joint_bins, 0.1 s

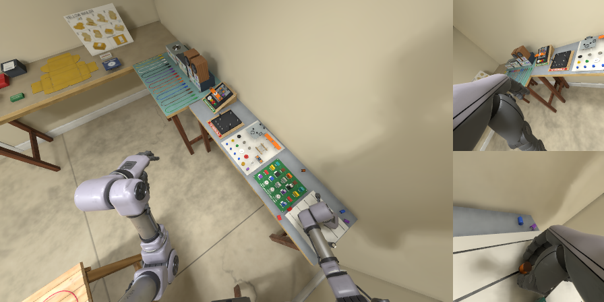R joints -22 22 86 -13 -80 120, 205 -523 31, 0 0 -100, -34 -94 0, 28, tips 15 25 125, 22 69 125, 5 68 125, -11 40 66, -27 38 60. L joints 8 -1 139 2 -106 -9, 427 265 373, 7 6 -100, -99 15 -5, 96, tips 15 12 123, 26 -105 124, 5 -106 125, -16 -106 122, -40 -102 103. Torso joints 738. Base. Head -6 64. Camera 221 -6 930, 43 -4 -90, -10 -100 0

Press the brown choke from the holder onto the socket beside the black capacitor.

128 128 128 128 128 128 74 128 128 128 128 128 128 128 128 128 128 128 128 128 128 128 128 128 128 128 128 128 255 128 128 128 128 128 128 128 128 128 128 128 128 128 128 128 128 128 128 128 128 128
